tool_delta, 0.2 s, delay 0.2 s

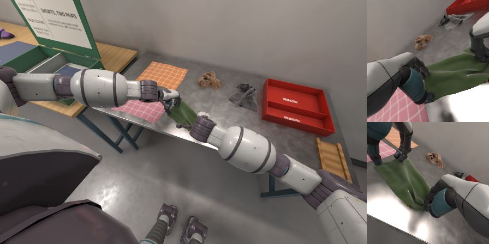R 94 648 372, 0 100 5, 34 -5 94, 0, tips 22 54 151, 29 71 154, 6 67 153. L -62 618 497, 2 100 2, -57 3 -82, 56, tips 21 -20 153, 30 -97 155, 6 -96 154. Base. Head 24 57. Camera 671, 0 84 54, 100 0 0

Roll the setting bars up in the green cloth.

R499499504501500500500t503524489i500480492m501493497 L500496524500500498501t500500500i500500500m500500500 E500500
